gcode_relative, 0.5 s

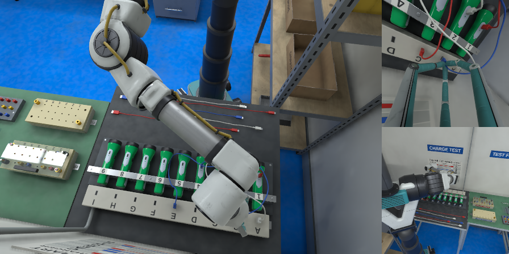R 696 -287 897, 19 27 -95, 52 79 33, 1, tips 0 -7 198, 7 3 199, -5 2 199. Base. Camera 668 -429 1594, -39 17 -91, 40 92 0

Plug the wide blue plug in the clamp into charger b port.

G91 G1 X-0.9 Y0.4 Z-10.7 A-7.6 B5.5 C-0.4 S0.0
